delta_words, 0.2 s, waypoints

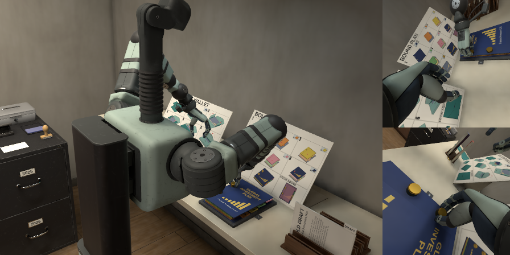R 200 793 1291, -1 100 -1, -56 0 83, 20, tips 13 22 105, 18 54 106, 4 55 106, -10 51 103. L 53 639 1422, -6 99 -10, -100 -6 -1, 36, tips 13 -15 104, 18 -64 105, 3 -63 105, -11 -64 102. Base. Camera 843, 1 39 92, 100 -3 0

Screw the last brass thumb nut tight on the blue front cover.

R right 0 close 18t503532488i499485494m500493496r500500500 L right 0 open 1t500500500i500501500m500500500r500500500
